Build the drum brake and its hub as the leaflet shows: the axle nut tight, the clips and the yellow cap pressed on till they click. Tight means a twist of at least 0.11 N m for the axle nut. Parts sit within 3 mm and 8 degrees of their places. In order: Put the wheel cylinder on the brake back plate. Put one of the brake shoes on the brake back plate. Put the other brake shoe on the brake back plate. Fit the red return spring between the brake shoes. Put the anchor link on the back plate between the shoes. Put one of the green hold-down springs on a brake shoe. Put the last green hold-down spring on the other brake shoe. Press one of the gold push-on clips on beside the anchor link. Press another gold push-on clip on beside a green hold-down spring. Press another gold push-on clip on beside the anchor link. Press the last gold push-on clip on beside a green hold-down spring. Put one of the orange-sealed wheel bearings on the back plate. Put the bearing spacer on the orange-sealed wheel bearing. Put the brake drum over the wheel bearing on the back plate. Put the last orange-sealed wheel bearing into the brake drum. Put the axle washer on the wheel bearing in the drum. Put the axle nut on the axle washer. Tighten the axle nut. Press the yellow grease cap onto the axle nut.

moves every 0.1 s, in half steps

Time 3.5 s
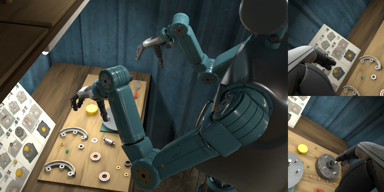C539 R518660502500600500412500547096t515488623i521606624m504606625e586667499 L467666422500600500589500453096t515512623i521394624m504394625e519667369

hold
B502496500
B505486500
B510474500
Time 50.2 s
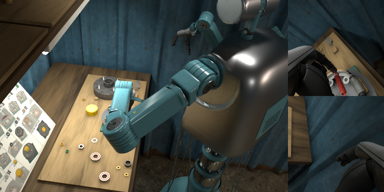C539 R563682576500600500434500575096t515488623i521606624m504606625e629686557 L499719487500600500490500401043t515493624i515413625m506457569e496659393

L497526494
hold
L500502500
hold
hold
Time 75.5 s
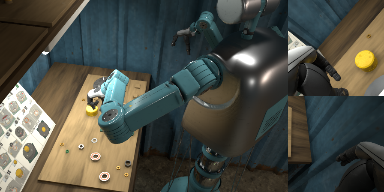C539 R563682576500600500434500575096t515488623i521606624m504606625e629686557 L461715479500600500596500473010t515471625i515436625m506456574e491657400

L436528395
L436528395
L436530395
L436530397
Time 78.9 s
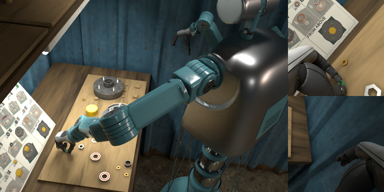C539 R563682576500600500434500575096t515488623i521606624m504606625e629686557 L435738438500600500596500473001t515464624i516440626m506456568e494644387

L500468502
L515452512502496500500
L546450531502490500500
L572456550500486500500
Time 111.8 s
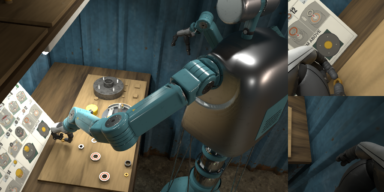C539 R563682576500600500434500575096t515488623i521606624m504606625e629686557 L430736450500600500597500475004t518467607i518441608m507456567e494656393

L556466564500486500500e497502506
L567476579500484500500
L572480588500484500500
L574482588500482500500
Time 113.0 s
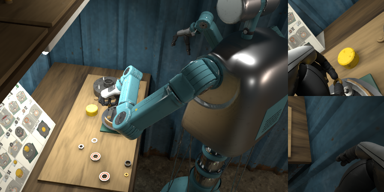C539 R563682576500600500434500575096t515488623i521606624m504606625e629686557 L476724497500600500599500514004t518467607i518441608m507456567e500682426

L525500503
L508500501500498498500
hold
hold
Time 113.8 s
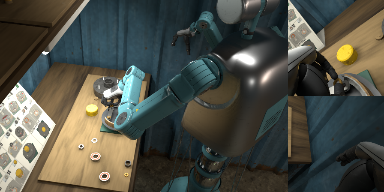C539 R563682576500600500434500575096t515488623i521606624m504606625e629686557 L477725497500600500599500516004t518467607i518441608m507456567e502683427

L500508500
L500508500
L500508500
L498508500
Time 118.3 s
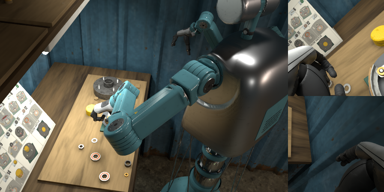C539 R563682576500600500434500575096t515488623i521606624m504606625e629686557 L473718460499600500600501494009t518470606i518436608m507457574e497656389

L561528399500512500500
L561528399500512498500
L561530397498514498500e475376525
L561530395498512498500e486424522
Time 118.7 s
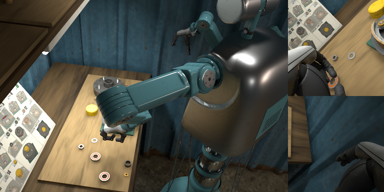C539 R563682576500600500434500575096t515488623i521606624m504606625e629685557 L486724438499600500599501484009t518470606i518436608m507457574e492626387

L561528395500512498500
L559528397500512498500
L556526403500512500500
L544520425500508500500
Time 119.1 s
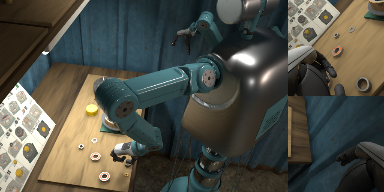C539 R563682576500600500434500575096t515488623i521606624m504606625e629686557 L499730416500600500597500475009t518470606i518436608m507457574e492621388

L531514450500506498500
L513508476
hold
L500500500
hold
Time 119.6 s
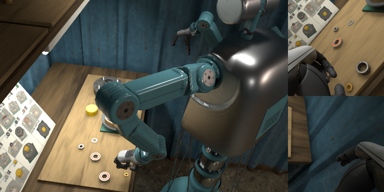C539 R563682576500600500434500575096t515488623i521606624m504606625e629686557 L501731412501600500596499474009t518470606i518436608m507457574e492622387

L500502500t499503500i499497500
L496514500t499504500
L494528501498502502500
L494544501i500499500
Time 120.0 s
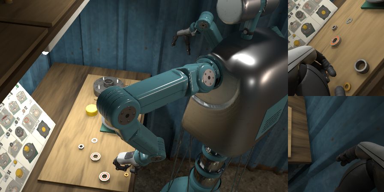C539 R563682576500600500434500575096t515488623i521606624m504606625e629686557 L501735412500600499596500473014t517474606i517433608m507457574e493625385

L496552500
L498542500
L500524500
hold
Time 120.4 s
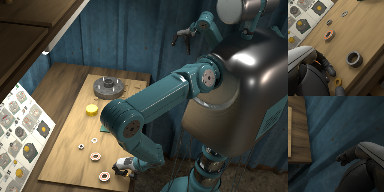C539 R563682576500600500434500575096t515488623i521606624m504606625e629686557 L500743412499600499596500473014t517474606i517433607m507457574e496633382

L500502500
hold
Li500499501
Lt500497500i500502501
Lt500495500i500504501
Li500505500
Li500505500
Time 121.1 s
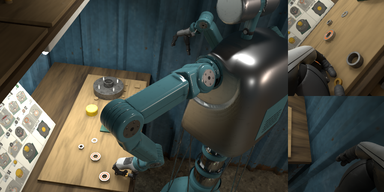C539 R563682576500600500434500575096t515488623i521606624m504606625e629686557 L500743412499600499596501473009t517470606i518436608m507457574e496633382

Lt500498500i500505500
Li500505500
Lt500498500i500505500
Lt500499500i500500501
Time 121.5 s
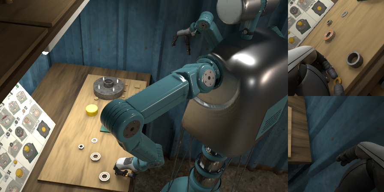C539 R563682576500600500434500575096t515488623i521606624m504606625e629686557 L500743412499600499596500473004t517468607i518441608m507457574e496633382

Lt500499499i500501499
Lm500500497
Lt501498499i501504499
Lm500500497
Lm500500497
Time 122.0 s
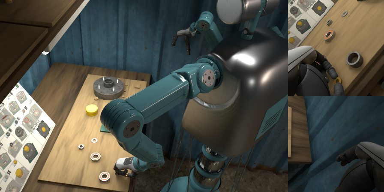C539 R563682576500600500434500575096t515488623i521606624m504606625e629686557 L500743412499600499596500473004t518467606i519441608m507456570e496633382

Li500503499m500500497
Lm500500497
L502500500
L502482500
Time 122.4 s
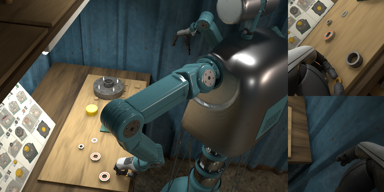C539 R563682576500600500434500575096t515488623i521606624m504606625e629686557 L500742412500600499596500473004t518467606i518441608m507456567e496633382

L499460506
L490448537500494500500
L482450572500488500500
L477460599500484500500
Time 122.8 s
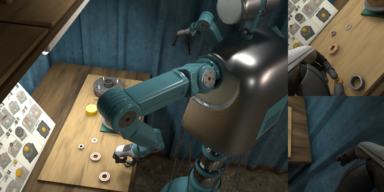C539 R563682576500600500434500575096t515488623i521606624m504606625e629686557 L498732422500600499598500479004t518467606i518441608m507456567e494626385

L475466614500482502500
L473470620502480502500
L471470622502480500500
L471470620500480500500t500497499i501504499m500499499
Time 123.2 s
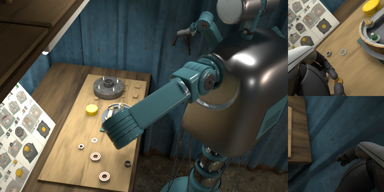C539 R563682576500600500434500575096t515488623i521606624m504606625e629686557 L492725448499600500600501493003t518467606i518441608m507456567e497642383

L471472618500482500500
L475474614500484500500
L477482603500484500500
L486502570500488500500
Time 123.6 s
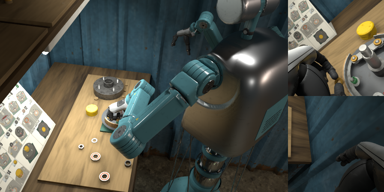C539 R563682576500600500434500575096t515488623i521606624m504606625e629686557 L487721471500600500600500506004t518467607i519442608m507455566e501672398

L494522537
L497520512
hold
L500502500
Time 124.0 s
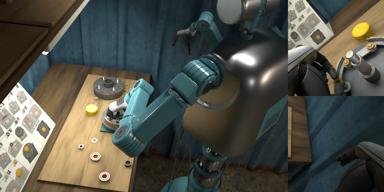C539 R563682576500600500434500575096t515488623i521606624m504606625e629686557 L486724474500600499600500507004t518467607i519442608m507455566e502677403

hold
hold
L500502498
L500504498
L500506498
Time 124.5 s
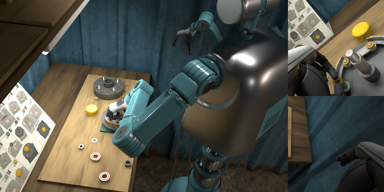C539 R563682576500600500434500575096t515488623i521606624m504606625e629686557 L486725474500600500600500507004t518467607i519442608m507455566e502676403

L500506498
L500506498
L500506498
L500508500
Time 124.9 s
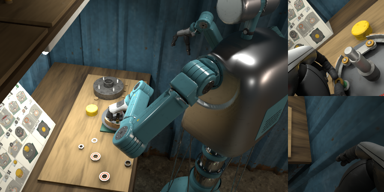C539 R563682576500600500434500575096t515488623i521606624m504606625e629686557 L486726473500600500600500507004t518468607i519442608m507455566e503677402

L500510500
L500510500
L500508500
L500510500
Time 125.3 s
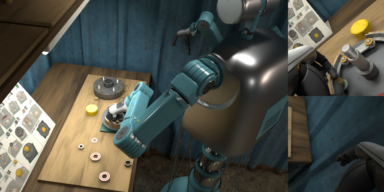C539 R563682576500600500434500575096t515488623i521606624m504606625e629686557 L486727473500600500600500507004t518467607i519441609m507455566e503677402

L500512500
L500512500
L498500500500500500500
L498500500
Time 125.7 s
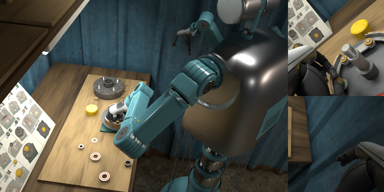C539 R563682576500600500434500575096t515488623i521606624m504606625e629686557 L486727473500600500600500507004t518467606i519441609m507455566e503677402

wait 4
L500500500
hold
hold
hold
Lt500498499i501504497
Lt500499500i500502499
Lt500501500i500499500
L500502500498500500500
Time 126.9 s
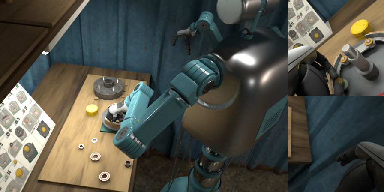C539 R563682576500600500434500575096t515488623i521606624m504606625e629686557 L486727473499600500600501507004t518467606i519441609m507455566e503677402

Lt500502500i500498500
Lt500503500i500497500
Lt500503500i500497500
Lt500501500i499497500m500501503
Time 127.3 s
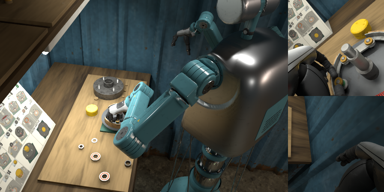C539 R563682576500600500434500575096t515488623i521606624m504606625e629686557 L486728473499600499600501507009t518471606i519437609m507456566e503677402

Li499498499m500501505
Lt500499500m500500506
Lm500500505
L500488500
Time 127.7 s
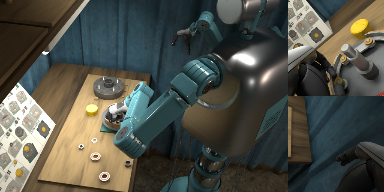C539 R563682576500600500434500575096t515488623i521606624m504606625e629686557 L486727473499600499600501507009t518470606i518436608m507456573e503677402

L500474500
L500466500
L500466500i500501500
L500476500
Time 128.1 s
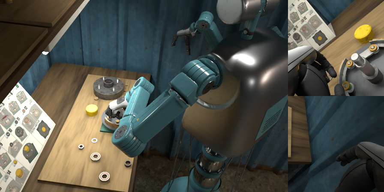C539 R563682576500600500434500575096t515488623i521606624m504606625e629686557 L486720473499600499600501507009t518470606i518436608m507457574e502676403

L500490500
hold
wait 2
Lt500501502i500498503m499500502
Lt500509511i498488513m499498516
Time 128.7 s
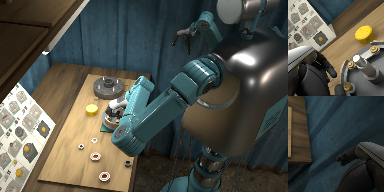C539 R563682576500600500434500575096t515488623i521606624m504606625e629686557 L486720473499600499600501507010t518471608i517435610m506457575e502676403

Lt501521517i502472517m498480539
Lt500532514i502465511m499457546
Lt500530506i505475503m501448532
Lt498520501i505490500m502457512
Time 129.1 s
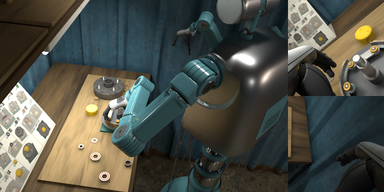C539 R563682576500600500434500575096t515488623i521606624m504606625e629686557 L486720473499600499600501507086t518505624i520398625m505410626e502676403

Lt497509499i504495499m502476501
Lt498505499
Li501498499
hold
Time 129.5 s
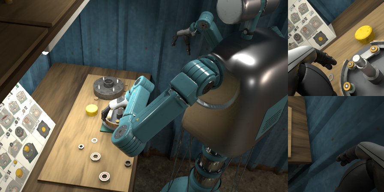C539 R563682576500600500434500575096t515488623i521606624m504606625e629686557 L486720473499600499600501507096t516512623i523395624m507394625e502676403

hold
hold
L500482500t500491501i500509501m500505500
L498466496t500486501i500514501m500510500
L489470477500504500500t499485501i500515501m500512500
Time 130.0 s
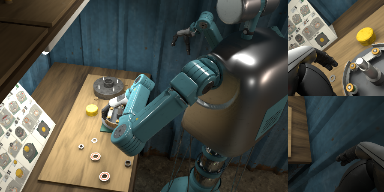C539 R563682576500600500434500575096t515488623i521606624m504606625e629686557 L486716473499600499600501507087t516504624i523404625m507399625e501675403

L479486454500510500500t499488500i500513500m500512500
L466508427500518500500t500487500i500513500m500512500e482388409
L455524408502522500500t500494500i500505500m500512500
L453532401502524500500t500495500i500504500m500505500
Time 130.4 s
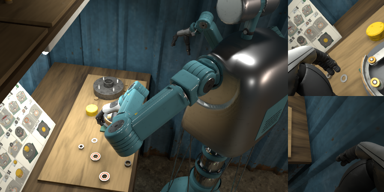C539 R563682576500600500434500575096t515488623i521606624m504606625e629686557 L479717459499600500600501495057t515489624i523419625m507415625e497652386

L455532404502524500500t500497500m500505500
L455532406500524500500t500497500i500503500m500501500
L457530408500522498500t501487499i500507500m500507499
L468522427500516498500t500499500i500501500m500501500
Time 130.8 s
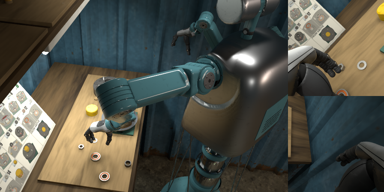C539 R563682576500600500434500575096t515488623i521606624m504606625e629686557 L470724438499600500598501478048t515484624i523422625m507420625e491619389

L480514452500510500500m500501500
L489508477500506500500i500497500
hold
hold
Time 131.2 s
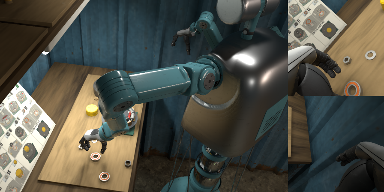C539 R563682576500600500434500575096t515488623i521606624m504606625e629686557 L467726432500600500596500473049t515485624i523421625m507421625e492615389

hold
L500514500
L500528500
L500544498
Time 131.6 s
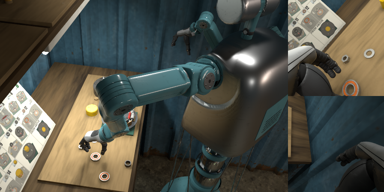C539 R563682576500600500434500575096t515488623i521606624m504606625e629686557 L467729432500600500596500473050t515486624i524421625m507421625e492619388

L500550500
L498540500
L498522500
L500508500
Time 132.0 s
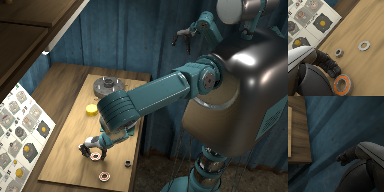C539 R563682576500600500434500575096t515488623i521606624m504606625e629686557 L466737432500600500596500473050t515486624i523421625m507421625e493629385

hold
L500500500
hold
Lt500496500i500503500m500502500
Lt500494500i500505500m500505500
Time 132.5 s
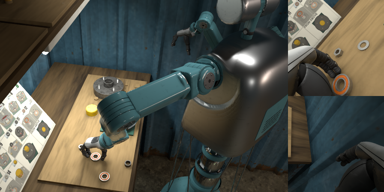C539 R563682576500600500434500575096t515488623i521606624m504606625e629686557 L467738432500600500596500473047t515484625i523423625m507422625e494629385

hold
Lt500495500i500505500m500505500
Lt500496500i500505500m500505500
Lt500501500i500502500m500505500
Lt500498500m499500500
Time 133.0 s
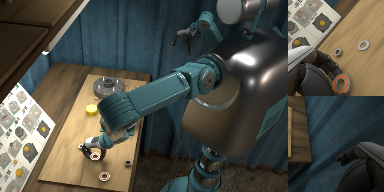C539 R563682576500600500434500575096t515488623i521606624m504606625e629686557 L467738432500600500596500473038t515481625i524428626m507428625e494629385

Lt501492498i500502499m500501499
Lt501488498i500503499m500502499
Lt500492498m500502499
Lt500493499i499505499m500504499
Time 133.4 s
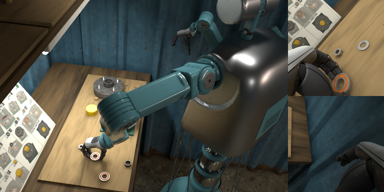C539 R563682576500600500434500575096t515488623i521606624m504606625e629686557 L467738432500600500596500473036t515478624i524427625m507427625e494629385

hold
hold
L500478500
L503452506
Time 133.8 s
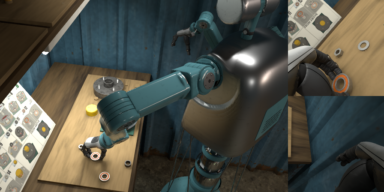C539 R563682576500600500434500575096t515488623i521606624m504606625e629686557 L467736432500600500596500473036t515479624i523427625m507428625e493627386

L512428533
L523418562
L532428589t501491499
L538444602t501490498
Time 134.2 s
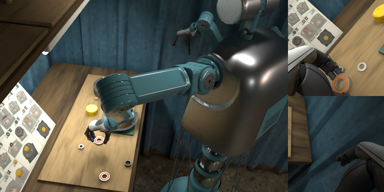C539 R563682576500600500434500575096t515488623i521606624m504606625e629686557 L471720444499600500596501473036t515479624i523427625m507428625e492618389

L537454600t501489498i500506499m500504499
L532458591
L533460593500498500500m500505499e534694502
L538456602
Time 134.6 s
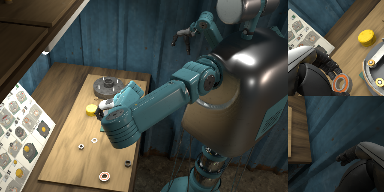C539 R563681576500600500434500575096t515488623i521606624m504606625e629686557 L479711464500600500597500474036t515478624i524428625m507428625e497649385

L541454612500502500500
L538458606
L531478583
L520506548
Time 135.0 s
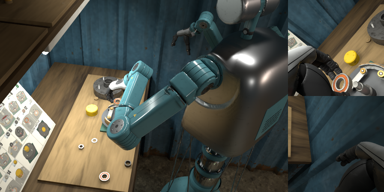C539 R563682576500600500434500575096t515488623i521606624m504606625e629686558 L487703486500600500596500473036t515478624i524428625m507428625e497674409

L508520521
hold
hold
hold
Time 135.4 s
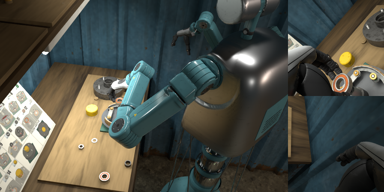C539 R563682576500600500434500575096t515488623i521606624m504606625e629686558 L488706488500600500596500473036t515478624i524428625m507428625e498677412

L502508498498500498500
L502518498
L502530498498500498500
L500536500
